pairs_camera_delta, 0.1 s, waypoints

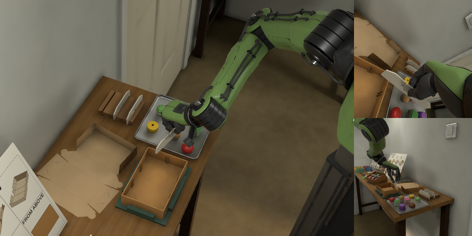R -6 32 1514, 2 46 89, -77 -56 30, 0, tips 16 40 125, 24 54 125, 6 55 125, -10 42 57. Base. Camera 2074, 8 -66 -75

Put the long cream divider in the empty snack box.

position x=+0 y=+0 z=+1 thumb thumb_x=+1 thumb_y=+8 thumb_z=-3 index index_x=-1 index_y=-5 index_z=-2 middle middle_x=+0 middle_y=-4 middle_z=-2 ring ring_x=+0 ring_y=+0 ring_z=+0 | base forward=-1 left=+0 turn_left=+3.2
